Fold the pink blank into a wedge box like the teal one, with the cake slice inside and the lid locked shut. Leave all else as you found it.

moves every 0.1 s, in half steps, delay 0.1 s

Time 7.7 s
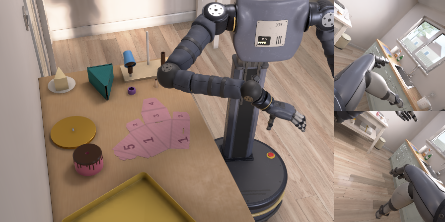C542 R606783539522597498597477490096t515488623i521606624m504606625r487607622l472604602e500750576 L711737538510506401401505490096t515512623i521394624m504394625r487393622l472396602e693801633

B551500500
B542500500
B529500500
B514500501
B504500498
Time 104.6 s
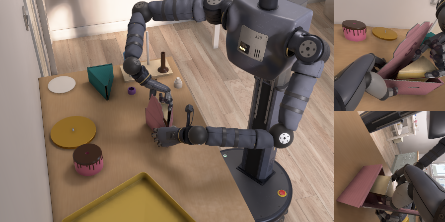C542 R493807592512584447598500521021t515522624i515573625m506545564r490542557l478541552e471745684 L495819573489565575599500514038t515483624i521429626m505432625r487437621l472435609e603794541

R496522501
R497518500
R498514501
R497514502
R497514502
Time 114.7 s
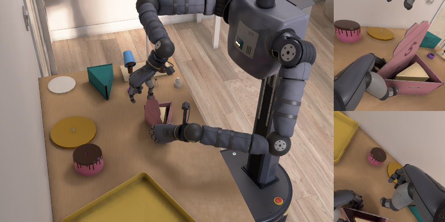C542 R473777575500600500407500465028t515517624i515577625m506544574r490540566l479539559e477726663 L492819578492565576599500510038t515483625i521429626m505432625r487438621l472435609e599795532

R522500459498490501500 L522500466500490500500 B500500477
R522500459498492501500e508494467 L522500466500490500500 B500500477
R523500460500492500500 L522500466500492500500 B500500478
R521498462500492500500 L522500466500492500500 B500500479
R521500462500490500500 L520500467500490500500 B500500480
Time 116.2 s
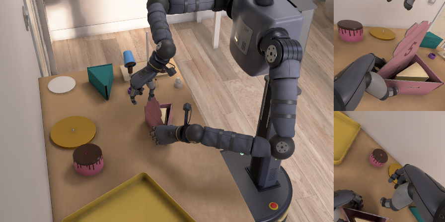C542 R474777573500600500407500463028t515517624i515577625m506544574r490540566l479539559e488726663 L493819576491565575599500512038t515483625i521429626m505432625r487438621l472435609e599789522

R508498484500496500500 L508500487 B500500495
R504498489 L506500491500498500500 B500500496
R504500492500498500500 L504500492500498500500
R505500494 L505500494500498500500
R505500494 L505500494m499505499r501501500
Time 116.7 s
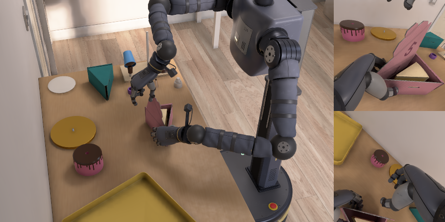C542 R475777572500600500408500462028t515517624i515577625m506544574r490540566l479539559e490726662 L494819574490565575599500513038t515483625i521429626m505432625r487438621l472435609e600788521

R504500495500498500500
hold
L500500500
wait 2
R500502500t500499500i500501500
R504518502t500490500i500509500
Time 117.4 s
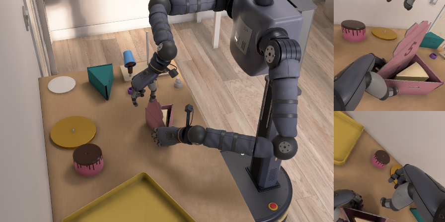C542 R475777571500600500408500461028t515517624i515577625m506544574r490540566l479539559e490726661 L494819574490565575599500513038t515483625i521429626m504432626r488437622l472435609e601787520

R507538502t500489500i500510500
R509546506t500492500
R513544508
R524528515
R534512519
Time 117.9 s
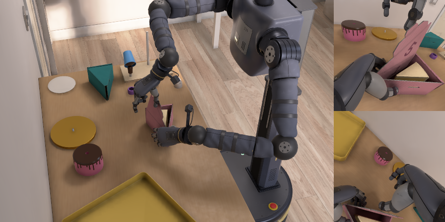C542 R477786572500600500408500461044t515507625i515587625m506544574r490540566l479539559e490731662 L494819573490565575599500514038t515483625i521429626m504432626r488437622l472435609e601787520

R540506523e497498510
R541510524500502503500e497498510
R545516526498500507500e497508512
R550526530494500509500e496514515
R548532531492500516500t500497499
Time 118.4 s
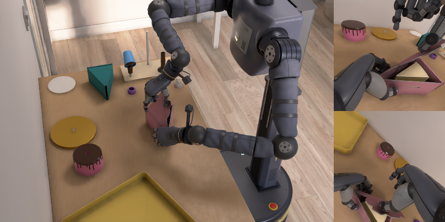C542 R488790578497600499408497461042t515508625i515587625m506544574r490540566l479539559e489733665 L494819573490565575599500514038t515483625i521429626m504433626r488437622l472435609e601787520

R543540528493500520500
R536544521493500520500t499496499
R528544514492500519500t499496500
R520540510494500515500
R514538505497500510500e508524487
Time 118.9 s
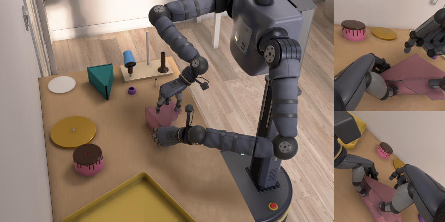C542 R498800584480598491410478462044t515507624i515587625m506544574r490540566l479539559e490740665 L494819573490565575599500514038t515483625i521429626m503433626r488437622l472435609e601787520

R507534500498500507500e506516488
R503530498496500505500e506516491
R500528500496500511500
R497528502492500519500
R492522503488500527500
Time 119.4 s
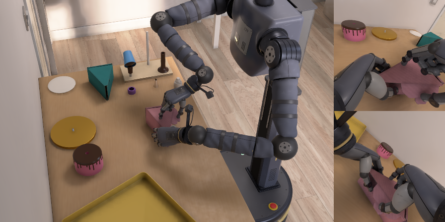C542 R500809584471595488412469463046t514504624i515587625m506544574r490540566l479539559e492746662 L494819573490565575599500514038t515483625i521429626m503433626r488437622l472435609e601788520

R494518505487500530500t501501501e514534489
R504514505489500526500e515540494
R512510503492500519500t500502500e515538494
R518508501492500516500t500503500e516534491
R520508500494500515500t499504500i500493500e517532490
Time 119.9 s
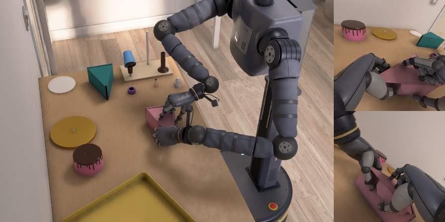C542 R500813585451585479422447467046t516505625i515587625m506544574r490540566l479539559e495755660 L494819573490565575599500514038t515483625i521429626m503432626r488437622l472435609e601787520

R520508500494500515500t500506500i501491500m500500498r500500498l500500498e518534491
R518508501494500515500t500506500i501489500m500500497r500500497e518532494
R513506500t500505500i501490500m500500497r500500497l501500497e512520496
R506504501500500503500t500505500i501490500m500500497r500500497
Rt499495500i500505500m500500503r500500502l500500502
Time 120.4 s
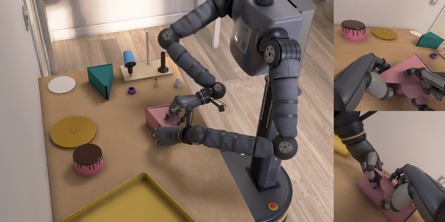C542 R504814584440576475430435471037t516512625i515583625m506544571r490540563l479539557e499762658 L494819573490565575599500513038t515483625i521429626m503433626r488437622l472435609e601787520

Ri500506500r500500502l500500502
Ri500506500
Rm500500501r500500502l500500501
R499500498
Ri500499500
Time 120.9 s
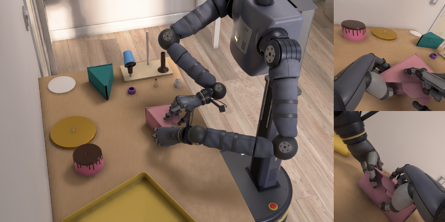C542 R504814585440576475430435471045t515507625i515590625m506544574r490540565l479539559e500763657 L494819573490565575599500514038t515483625i521429626m503432626r488437622l472435609e601787520

Ri500498500
Ri500497500
R498500501t500505500i500499500 Lm501505498
R497500502t500511500e499504508
R495498504e498510514
R495496504t500510500e498512517
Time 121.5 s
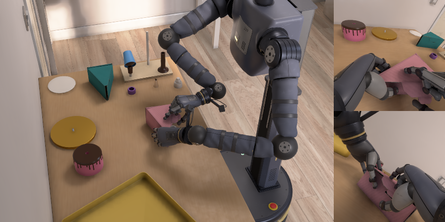C542 R504814585440576475430435471040t515511625i515590625m506544574r490540566l478539559e500763658 L494819573490565575599500514038t515483625i521429626m504432626r488437622l472435609e601787520

R495496504t501502500i501491501r500500499e499510516
R495496504t501502499i501488500m500500498r500500498l500500499e499508516
R495496504t500501499e500510517
R495498504t500504499m500500498r500500498l501500498e500512517
R494498505t500505500i500492500e499510516
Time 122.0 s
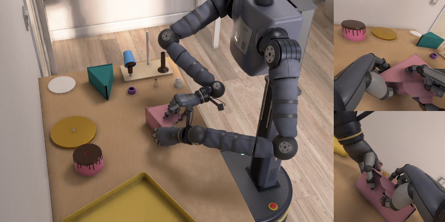C542 R503813585440576475430435471030t516519624i516584625m506544573r490540565l478539558e500766662 L494819573490565575599500513038t515483625i521429626m504432626r488437622l472435609e601787520

R494498505m500500499e499510516
R494498505t500505500i500492500e501510514
Rt500507499i500491499m500500499r500501499
Rt500508499i500490499
Rt499509498i500488499m500500499l500500499
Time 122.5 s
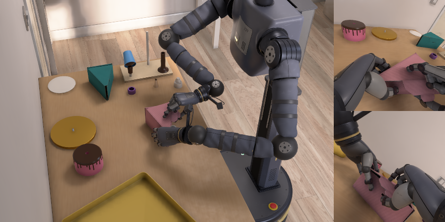C542 R502812586440576475430435470027t516521624i516582625m506544571r490540563l479539557e500768665 L494819574490565575599500514038t516483625i521429626m504432626r488437622l472435609e601788521

Rt499510499i500487499r500500499
R498502501502500496500t499510498i500485498
R504500499506500488500t500509498i501484498m500500499e504512515
R510498497508500481500t500507499i501484498r499500499l500501499e508522521
R515496496509500478500t500500501i501493500e512526519
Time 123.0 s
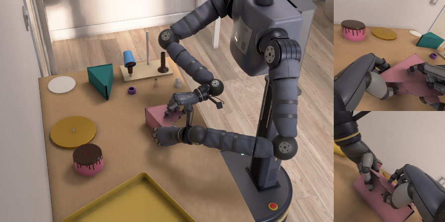C542 R502812586443578476428438469013t515531622i515574625m506544570r491541562l479539556e500769667 L494819574490565575599500514038t516483625i521429626m504433625r488438622l472435609e601787521

R516496495507500480500t500497501i500497500e512524513
R518496494508500484500t500497501e510516503 Lt499478495r499500500
R521496494508498484500e505506494
R520494493507498480500t500497500i501495499m500500499r500501499l500500499
R512492493511500474500t500496500i501496499m500500497r500501498l500500498
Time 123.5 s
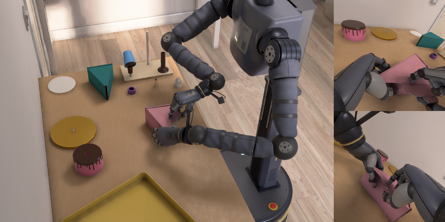C542 R507810585457588482419453466012t515530623i515571625m506544569r490541561l478540555e503774669 L494819574490565575599500514038t515483625i521429626m504433625r487437622l472435609e601787520

R502490496514500472500t500501501i500497500r500501498
R493490498514500469500t500502501i500499500m500500499l501500500
R486490498513500468500t500501500m500500502r500500501
R482492499512500473500t500501500r500499502l501500502e489484506
R478496501m500500503r500499502
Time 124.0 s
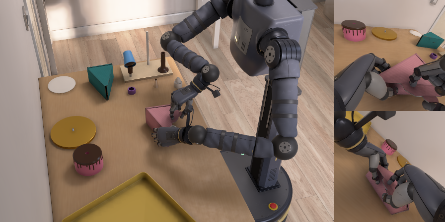C542 R508808584483598493410481462014t516528624i515570625m506544567r490542560l479540554e502773669 L494819573490565575599500514038t515483625i521429626m504432625r487437622l472435609e601787520

R481500502498500501500t499501500i499501500m500500503r500499502l500499502
R486506505492500516500r500500502l500499502
R491508504490502523500t499496500i499502501m500500505r500500504l500499504
R497506502492500516500t499491500i500505501m500499504r500499503l501499502
Rt499491500i500505501m500500502r500500502l500500502
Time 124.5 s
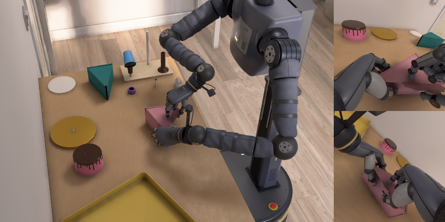C542 R504808585479597491410477463016t515526624i515570625m506544571r490541564l478539558e501772671 L494819573490565575599500514038t515483624i521429626m504432626r487437622l472435609e601787521

Rt499493500i500504500m500500501r500500501l500500501
Ri500503500
R500500500 L500500500
Rt501500500
Rt501501500
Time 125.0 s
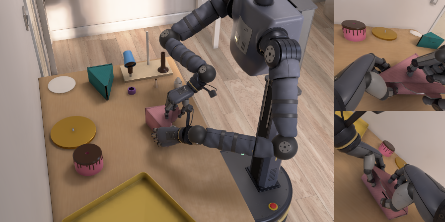C542 R504808585476597490411474462028t514516624i515575625m506543574r490540566l478539560e501772671 L494819573490565575599500514038t515483624i521429626m504432626r487437622l472435609e601787521

Rt500502500
Rt500503500i500499500
Rt500495500i500507500
R502500499500500497500t500487500i500516500
R504500495502500496500t500485499i500517499
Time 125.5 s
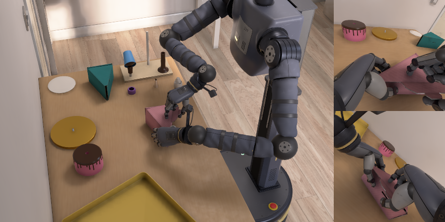C542 R504808585476597490411474462032t515514624i515579625m506543574r490540566l478539560e501772671 L494819573490565575599500514038t515483624i521429626m504432626r487437622l472435609e601787520

R504500495504498495500t500493500i500512499
R505500496504498495500t500499500
R505500496502500496500t499502500i500501500
R505500494501500494500t500502500i501498500
R504500495501498494500i501496500
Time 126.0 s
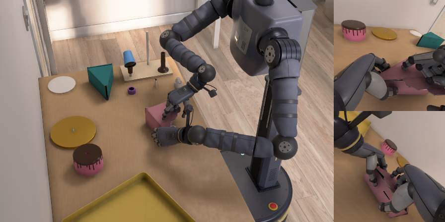C542 R505808584480598492410479461049t515505624i515595624m506543574r490540566l478539560e501772670 L494819573490565575599500514038t515483624i521429626m504432625r487437622l472435609e601787520

R505500496504498495500i500494501
R505500496504500495500i500493501 Lt501479496m500506498r501502500
R504500495504500492500i500493501
R499496496507500482500i501493501
R492490496511500474500i501493501 Lr500500499
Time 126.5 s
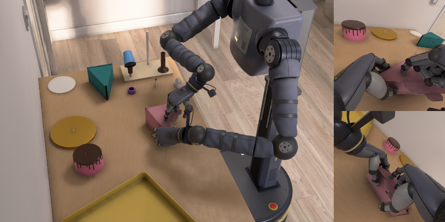C542 R506808582487599495409486460046t515506624i515591625m506543574r490540566l478539560e501772669 L494819573490565575599500514038t515483625i521429626m504432625r488437622l472435609e601787520

R482490499511498474500
R474494502507498482500i501495500
R474502505501500502500i500497500
R475510506493502520500e494496515
R480514507487502530500t497505500i499501500
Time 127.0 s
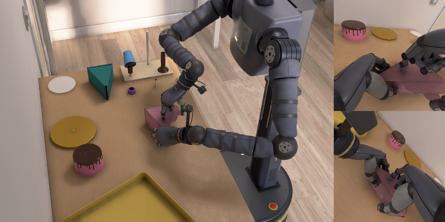C542 R502807583499600499409499459047t517501624i516583626m506543574r490540566l478539560e500770669 L494819573489565575599500514037t516482625i521428626m504432626r488437621l472435609e601787521

R488516507486500531500t496508501i499502500 Lt498481496r500501500
R490518507487500532500t496510501i499502500
R488520507487502532500t497511501i500502500 Lt495483496i500518495r500501500
R485520506486502528500t498510500i499501500
R485516506488500524500t501504500i500493500m500500499l501500499e500504513
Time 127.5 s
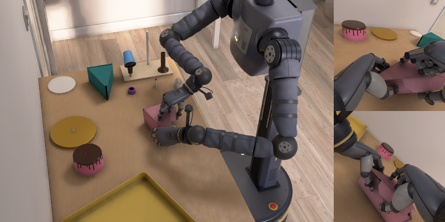C542 R498810584470594487413467462043t514506625i515586625m506543574r490540566l478539560e501772673 L494819573489565575599500514037t516482625i520428625m504432626r488438621l472435609e601787521

R491508504494500515500t502502500i501490500m500500497r500500498l501501498
R497506502496500508500i500492500r500500497l501500497 Lt497481496i500516496r500501500
R504510502494500512500t501503501m500500497r500500497
R511514504492500519500t501502500i500497500m500500497r500500497l500500497
R518514504492502519500t500500501i500498500m500500497r500500497
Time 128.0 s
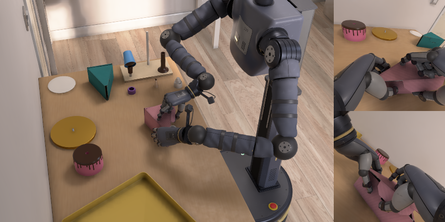C542 R497812584456588480420452464041t515507625i515584625m506543571r490540563l479539557e501774675 L494819574489565575599500514037t515482624i521429625m504432625r488438621l472435609e601787521

R522512503492500516500t499498500i500498500r500501498l500501499
R522510503494500515500i500497500
R522508503494500512500t500501499i501494500m500500501r500501501l500500501e519522498
R521508502494500512500t500505500i501491500e523526500 Lt499479496r500502500
R521508502496500511500e521524502
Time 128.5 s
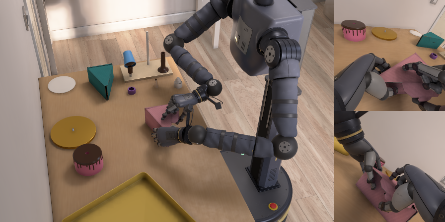C542 R502814585444579475427439468043t515507625i515586625m506543569r490541561l479540556e505779673 L494819573490565575599500514037t514483624i521429625m504433625r488438621l472435609e601787520

R513506500498500507500t500498500i500502500m500500505r500499505l500499504e513516500
Rr500498504 Lr500500499
Ri500503500r500499503l500500502
R502498499l501500501
hold
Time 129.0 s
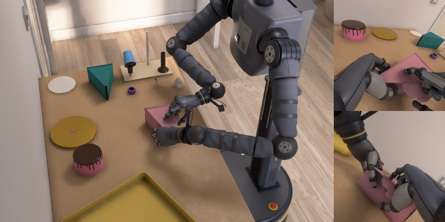C542 R504814585441576474430435469045t515506625i515589625m506543574r490540566l478539559e508782673 L494819573490565575599500514037t514483625i521429625m504433625r487438621l472435609e601787520

hold
Ri500498501
hold
hold
R500502500i501497500
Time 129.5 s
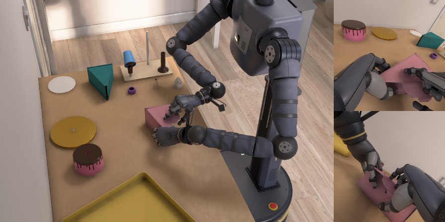C542 R504814585441576474430435469045t515506625i515589626m506543574r490540566l479539560e508782673 L494819573490565575599500514037t514483625i521429625m504433625r487438621l472435609e601787520

R500500500500498497500t500504500i501502500
R499496498503498490500
R499492498506500485500t500504500i500502500
R499492498509500486500t500503500i500501500
R499492498508498487500t500506500i500493501l500501499
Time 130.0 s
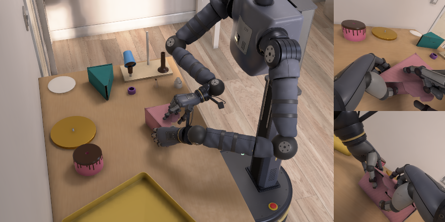C542 R504813585447581476426442467043t515510625i515592626m506543574r490540566l479539560e508782674 L494819573490565575599500514037t514483625i521429625m504433625r487438621l472435609e601787520

R499492498506498485500m500500498r500501498l500501498
R502494499505498486500i500493500
R502498499t500503500i501494500m500500498
R500500500502500499500i501494500r500500499l500500499 Lt501479496i500514497
Rt500504500i501493500m500500499
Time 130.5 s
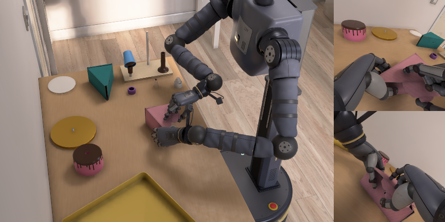C542 R504812584455587479421450464034t515516625i515587626m506543572r490541564l479540558e506780674 L494819573490565575599500514037t514483625i521429625m504433625r487438621l472435609e601787520

Rt500504499
Rt500504499i500493499
R500502500498500501500t500504499i500492499
R498502501498500504500i500491500
R496502505498500507500t500504500i500491500
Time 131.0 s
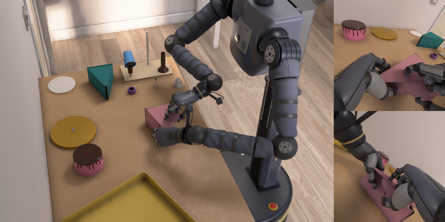C542 R504812584454586479422449464029t515520624i515584625m506543571r490540564l479540557e506780674 L494819573490565575599500514037t515483625i521429626m504433625r487438621l472435609e601787520

R496502505498500507500t500504500e497496502
R496502505498500507500t500504500e497496502
R494502505498500507500t500504500i501492500e498498504
R494502505496500505500t500505499e500500503
R494502505495502506500i500493499
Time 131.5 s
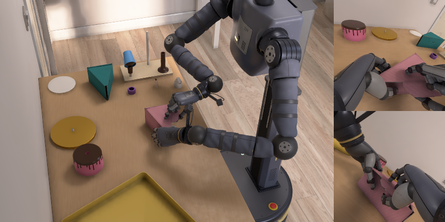C542 R503812585448582476426443465023t516523624i516579626m506543571r490540564l479540557e506780675 L494819573490565575599500514037t515483625i521429626m504433625r487438621l472435609e601787521

R494502505496502508500
R495504504498500507500t500504500i500493499
R497502502
Rt499503500
Rt499503500i500494500
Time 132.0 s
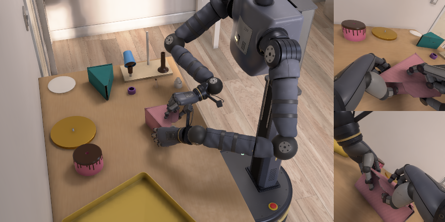C542 R502812586444579474429438467017t516527624i516576625m506543571r490540564l479540557e506780676 L494819573490565575599500514037t515483625i521429626m504433625r487438621l472435609e601787520

Rt499504500r500500499
Rt500505499i500492499m500500499l500500499
Rt500506499i500491499m500500498r500500498
Rt500507498i501489498m500500498r500501498l500500498
Rt500507498i501489498m500500497r500501498l500501498
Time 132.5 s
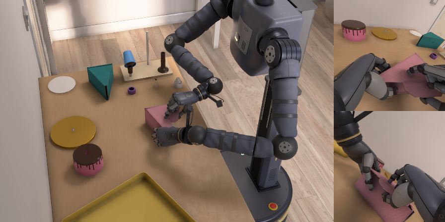C542 R502812586444578474429438467014t516530623i515574625m506543570r490540562l478540556e506780676 L494819573490565575599500514037t515483625i521429626m504433625r487438621l472435609e601787521

R501502502t499504499i500493499m500500499r500500499l500500499
R507500500504500495500t500498500i500500501m500500501r500499501l500500501
R513500498504500489500t500495501i500504500
R518498497504500489500t500494501i500504500
R519496496506500488500
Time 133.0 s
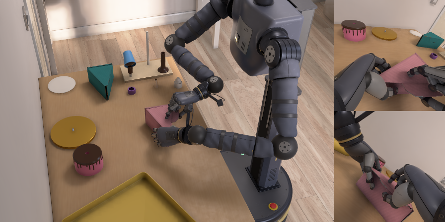C542 R504812586447582476426442466015t516530623i515577625m506543569r491540562l478540556e506781675 L494819573490565575599500514037t515483625i521429626m504433625r487438621l472435609e601787520

R518494494506500485500
R516492495508500481500
R509492496512500476500i501497500e494492489
R502490496514500472500e491488492
R496488495514500469500i501496500e492488493
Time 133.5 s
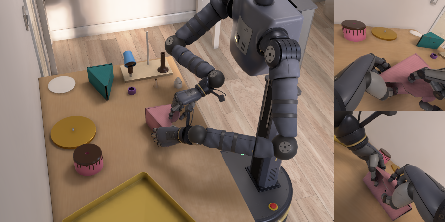C542 R508810585463591483417459462019t516527623i515579625m506543569r491540562l478540556e507781673 L494819573490565575599500514037t515483625i521429626m504433625r487438621l472435609e601787520

R492488496514500469500t500501500
R488490497514500469500
R483492498512498473500i501496500
R482496499t500502500
R481502502500500503500i500499500
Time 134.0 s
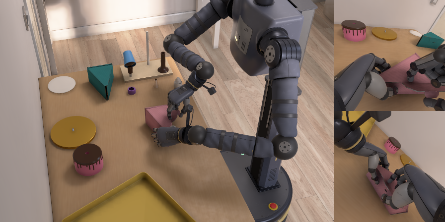C542 R506807584488599494410487458018t516526624i516574625m506543569r491540562l478540556e505778671 L494819573490565575599500514037t515483625i521429626m504433625r487438621l472435609e601787520

R485508504492502516500t500503500i499501500
R491510504490502523500t500503499i499503500
R498508504494500515500t500503499
R498504501t500503499i499503500
hold
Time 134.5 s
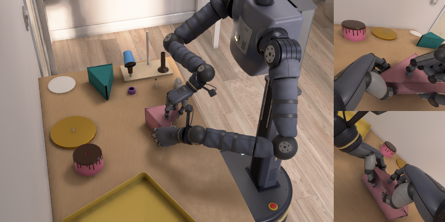C542 R504808584477597489412475460016t517528623i516575625m506543569r491540562l478540556e505778674 L494819573490565575599500514037t515483625i521429626m504433625r487438621l472435609e601787520

Ri500502500
R498502501
hold
Rt499501500i500501500
R498502501500500503500t499492500i500507500m500500501r500500501l500500501
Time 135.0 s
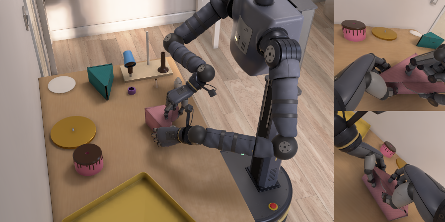C542 R504808585477597489412474460017t517528623i515577625m506543569r491540562l478540556e505778674 L494819573490565575599500514037t515483625i521429626m504433625r487438621l472435609e601787521

R500506500496500508500t498478501i500517500m500500503r500500502l500500502
R503508500492500513500t498475500i500518499m500500503l501499502e500502503
R503508500492500516500t500486500i500513499m500500503r500500502l501499502
R503508500492500516500t500496500i499506499r500500502
R503508500492500516500i499495501m500500502l500500501
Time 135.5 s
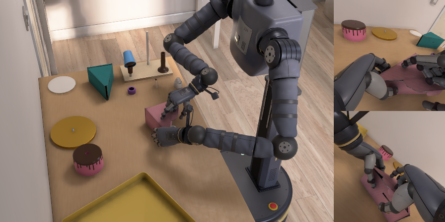C542 R504810584466593485415463461050t515505624i515597624m506543573r491540564l479539559e505779674 L494819573490565575599500514037t515483625i521429626m504433625r487438621l472435609e601787520

R503508500494500515500t500501500i500490501
R504508499494500512500t500501500
R506506498m500500501
R506504495500500500500i500498500
R506500495502500493500i500497500
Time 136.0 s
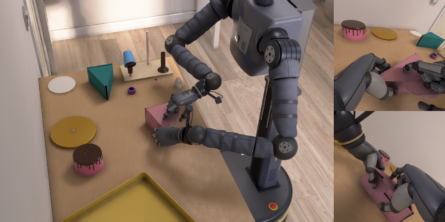C542 R504811584457588480420453464045t515506624i515590625m506543575r491540565l479539559e507781675 L494819573490565575599500514037t515483625i521429626m504433625r487438621l472435609e601787520

R506498495506500488500
R506496495508500487500i501496501m500500499
R508494497508500484500i501496501e497492490
R508494497506500485500i501495501
hold
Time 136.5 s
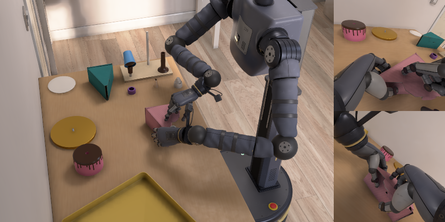C542 R506810583469594486414465462044t515506624i515588626m506543574r491540565l479539559e507780672 L494819573490565575599500514037t515483625i521429626m504433625r487438621l472435609e601787520

hold
R500500500i501496500
hold
R500500500500500497500t500506500i500495500
R501498502502500493500t500512500i500488500
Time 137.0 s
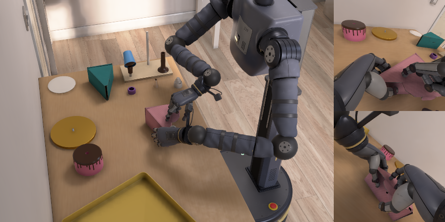C542 R507810583469594486414466461043t515506624i515586626m506543574r491540565l479539559e507780672 L494819573490565575599500514037t515483625i521429626m504433625r487438621l472435609e601787520

R501496502506498491500t500512500
R501494502508500487500t500504500i500493500
R500492500508500484500t501511498i501488498m500500499r499500499l500500499
R500490500508500481500t502527493i503473493m500500497r500500497l501500497
R496490501510500480500t504540486i506461485m500500497r500500497
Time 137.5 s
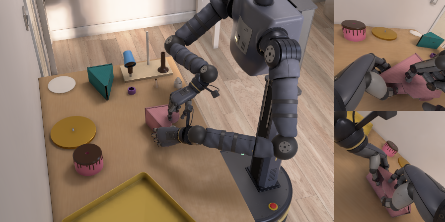C542 R507808583481598491411479460020t515523623i516572625m506543573r490540565l479539559e506779671 L494819573490565575599500514037t515483625i521429626m504433625r487438621l472435609e601787520

R496490501510500477500t499491502i499508502m500500499r500500499l501500500
R491488502510500477500t498479505i497525507m500500502r500500502l500500502
R491490502512500479500t498480504i497523506e491486492
R491494502510500480500t499493501i499512502m500500502r500500502l500500502
R490496500506500485500t500499500i500506501
